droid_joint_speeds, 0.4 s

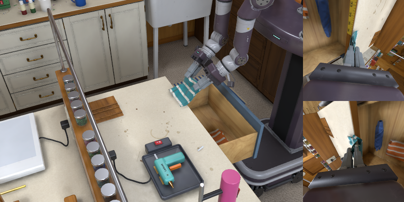R joints -19 32 65 81 8 -49 -83, 499 -58 863, 76 16 -63, -64 -1 -77, 10. L joints -24 36 59 82 11 -48 -82, 502 33 860, 76 -17 -63, 64 1 77, 6. Torso joints 768. Base. Camera 1083 1066 1780, -25 -72 -64, -93 37 -4

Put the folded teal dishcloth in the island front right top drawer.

[-0.03, -0.21, -0.04, 0.23, 0.03, 0.25, 0.02, 0.92, -0.03, -0.18, -0.03, 0.20, 0.00, 0.23, 0.06, 0.98, 0.000, 0.000, 0.000, 0.000]
